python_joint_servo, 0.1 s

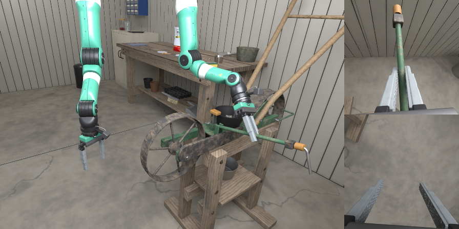R joints 0 2 54 0 -54 127, 227 -200 559, 3 1 -100, 79 -61 2, 80. L joints 40 1 84 -151 46 -22, 383 413 745, 72 15 -68, 41 -88 24, 14. Torso joints 347. Base. Camera 996 13 1133, -90 13 -42, 13 99 4
right.servo_j([0.007, 0.033, 0.940, 0.007, -0.946, 2.212])
right.gripper.move(0.080)
left.servo_j([0.705, 0.026, 1.471, -2.636, 0.808, -0.390])
left.gripper.move(0.014)
torso.move(0.347)
base.move(0.000, 0.000, 0.000)

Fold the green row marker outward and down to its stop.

right.servo_j([0.006, 0.027, 0.948, 0.006, -0.950, 2.213])
left.servo_j([0.713, 0.167, 1.128, -2.618, 0.783, -0.344])
left.gripper.move(0.000)
